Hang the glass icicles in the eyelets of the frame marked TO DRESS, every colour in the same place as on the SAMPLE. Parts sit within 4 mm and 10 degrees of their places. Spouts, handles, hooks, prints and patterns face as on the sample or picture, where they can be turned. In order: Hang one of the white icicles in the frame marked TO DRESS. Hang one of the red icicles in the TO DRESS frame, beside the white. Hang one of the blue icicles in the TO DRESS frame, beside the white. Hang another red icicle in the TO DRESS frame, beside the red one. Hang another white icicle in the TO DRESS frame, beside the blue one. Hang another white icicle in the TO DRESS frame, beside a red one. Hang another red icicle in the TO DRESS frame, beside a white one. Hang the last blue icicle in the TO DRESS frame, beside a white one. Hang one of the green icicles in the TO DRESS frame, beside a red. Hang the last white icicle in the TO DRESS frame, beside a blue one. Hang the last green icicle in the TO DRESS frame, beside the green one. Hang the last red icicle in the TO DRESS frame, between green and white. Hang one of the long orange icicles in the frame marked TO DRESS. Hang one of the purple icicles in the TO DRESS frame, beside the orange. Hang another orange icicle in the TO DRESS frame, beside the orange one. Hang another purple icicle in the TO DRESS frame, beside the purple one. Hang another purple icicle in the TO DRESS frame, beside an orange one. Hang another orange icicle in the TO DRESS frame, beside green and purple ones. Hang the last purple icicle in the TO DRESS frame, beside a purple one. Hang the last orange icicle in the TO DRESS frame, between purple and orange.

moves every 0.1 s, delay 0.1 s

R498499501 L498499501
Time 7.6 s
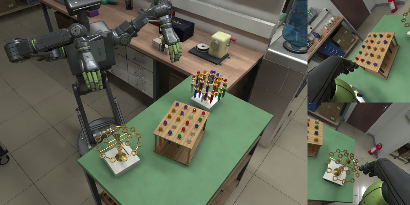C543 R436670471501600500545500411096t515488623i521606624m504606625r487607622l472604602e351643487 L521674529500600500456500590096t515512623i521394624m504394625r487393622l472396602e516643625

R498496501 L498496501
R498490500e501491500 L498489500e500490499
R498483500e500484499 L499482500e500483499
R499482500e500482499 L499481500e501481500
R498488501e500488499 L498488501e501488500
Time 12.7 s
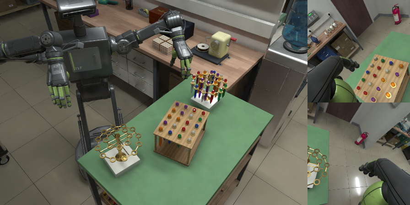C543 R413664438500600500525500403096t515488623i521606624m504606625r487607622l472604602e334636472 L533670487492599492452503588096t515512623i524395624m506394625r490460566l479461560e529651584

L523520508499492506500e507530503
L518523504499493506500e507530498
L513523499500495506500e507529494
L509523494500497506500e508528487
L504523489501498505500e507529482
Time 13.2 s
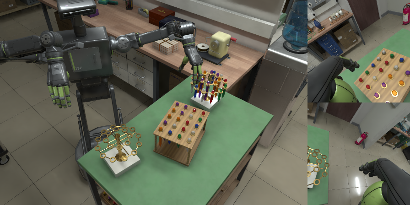C543 R413664438500600500525500403096t515488623i521606624m504606625r487607622l472604602e333636472 L545681490481597487441499580096t515512623i524395624m506394625r490460566l479461560e533667585

L499521484502499504500e506527477
Re500497500 L494519479502500503500e505522473
Re501498501 L490514475502502501500e504516472
Re502500502 L487509473502503500500e503512468
L485504473502503498500e502507467
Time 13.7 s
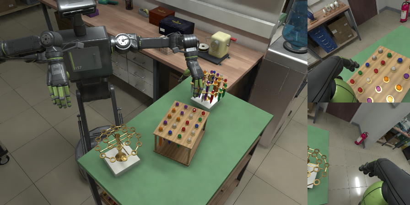C543 R413664438500600500525500403096t515488623i521606624m504606625r487607622l472604602e333636472 L544693480474596490440492580096t515512623i524395624m506394625r490460566l479461560e536680572

Re502503498 L483500473502503497500e500502467
L482496473503503495500e499498466
Re501500499 L482493474503503494500e498494469
L483491476502503493500e498490473
L484489480501502492500e497490474
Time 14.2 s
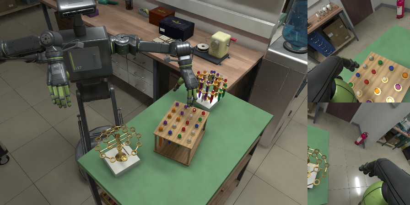C543 R413664438500600500525500403096t515488623i521606624m504606625r487607622l472604602e333636472 L536693465479598496445491583096t515512623i524395624m506394625r490460566l479461560e536680555

Re502500500 L485486483501502492500e496488476
L487486485501502493500e495486479
L489486487501501493500e495487482
L491487490501501494500e495488484
L493489493500501495500e496490488
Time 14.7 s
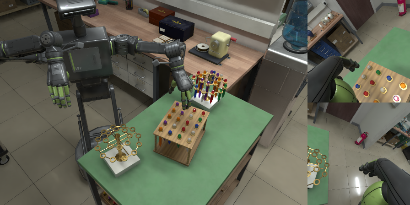C543 R413664438500600500525500403096t515488623i521606624m504606625r487607622l472604602e333636472 L529687455493600500447497585096t515512623i524395624m506394625r490460566l479461560e533674543

L494491495500500496500e497493492
L495493497500500497500e498495494
L497496499500500498500
L498498500
hold
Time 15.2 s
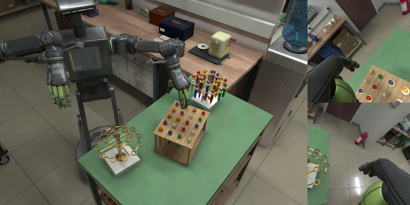C543 R413663438500600500525500403096t515488623i521606624m504606625r487607622l472604602e333635472 L527683452500600500447500585096t515512623i524395624m506394625r490460566l479461560e532670539

hold
hold
hold
L498498501
L497497501
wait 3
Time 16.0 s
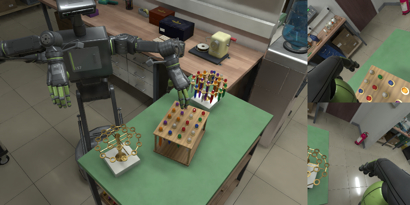C543 R413664438500600500525500403096t515488623i521606624m504606625r487607622l472604602e333636472 L527683452500600500447500585096t515512623i524395624m506394625r490460566l479461560e532670539

R494499502 Lt500489501i500515501m500512500
R487499503 L499500501
R477499504 L498502501500501500500t500487501i500513500m500512500
R467499505 L498504502500502500500t500488500i500510500m500512500
R459498506 L498506502500503500500t500487500i500512500m500512500
R454498506 L498507501500503499500t500488500i500512500m500512500
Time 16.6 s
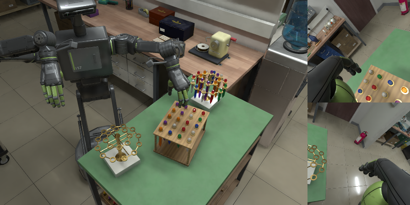C543 R405664439500600500525500403096t515488623i521606624m504606625r487607622l472604602e325637474 L527684452500600500449500586073t515498624i524412625m506408625r490460566l479461560e532670540

R453499506 L498509501500504499500t500489500i500511500m500512500
R453500506 L499512501500504500500t500489500i500512500m500512500
R453499506 L500514501500505500500t500490500i500505500m500512500
R453499506501500500500 L499515501499506500500t500491500i500505500m500505500
R453499506 L499517501499506500500t500497500m500504500
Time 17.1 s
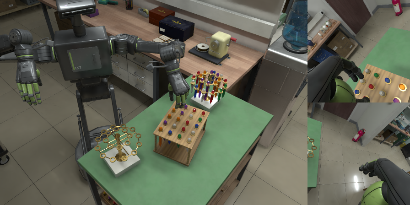C543 R380664442501600499525499403096t515488623i521606624m504606625r487607622l472604602e304645481 L527691453500600501455500589036t515480624i524430626m506428625r490460566l479461560e533673542

R454499507 L499518501500505500500t500497500
R458499506 L499519501500504500500t500498499i500503499m500504499
R465499505 L499519500500504500500t500500499i500501500m500501500
R475499504 L500519501500504500500t500499500
R485499502 L500519501500503500500
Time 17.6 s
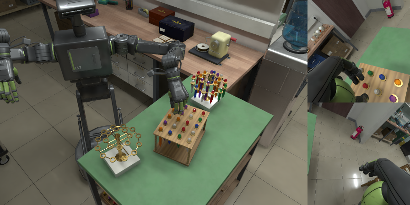C543 R357664446501600500525500403096t515488623i521606624m504606625r487607622l472604602e289654492 L526701453500600500464500593027t515475624i524433625m506433625r490460566l479461560e534677546

R493499501 L500518501500502500500
L500516501500502500500
L500514501
L500512501
R500499502 L500511501
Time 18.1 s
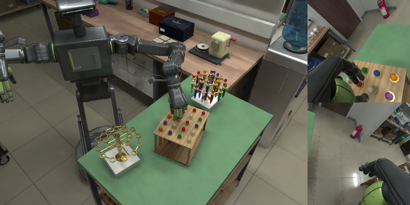C543 R353664446500600500525500403096t515488623i521606624m504606625r487607622l472604602e287656494 L527711453500600500468500595027t515475624i524432626m506432625r490460566l479461560e535680549

L500509501
L499506501
L499505501
L499503501
L500501501
